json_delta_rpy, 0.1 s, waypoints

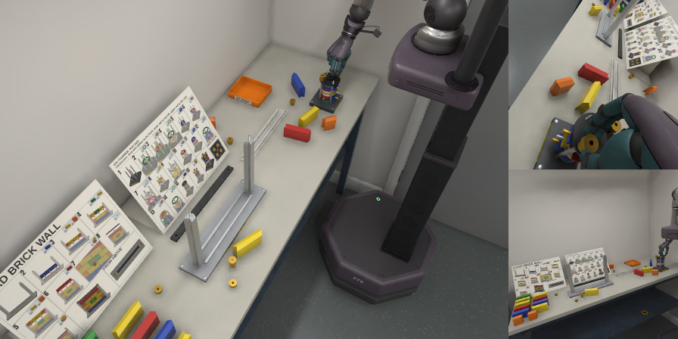R 384 -126 153, 0 0 -100, 17 99 0, 17, tips 15 32 124, 23 64 125, 7 64 125, -9 40 59, -21 40 54. Base. Camera -60 1315 1258, 33 -56 -76, -86 -51 0

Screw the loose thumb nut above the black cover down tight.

{"arm": {"position": {"x": 0.2, "y": -0.7, "z": 0.7}, "rotation": {"roll": 0.3, "pitch": -0.4, "yaw": -38.3}, "grip": 0.02, "thumb": {"thumb_x": 1.8, "thumb_y": 15.7, "thumb_z": -4.9}, "index": {"index_x": -1.3, "index_y": -7.4, "index_z": -2.3}, "middle": {"middle_x": -0.2, "middle_y": -6.2, "middle_z": -2.4}, "ring": {"ring_x": -1.0, "ring_y": 0.9, "ring_z": -2.9}, "little": {"little_x": -0.2, "little_y": 0.9, "little_z": -2.8}}, "base": {"forward": -0.1, "left": 0.2, "turn_left": 0.0}}
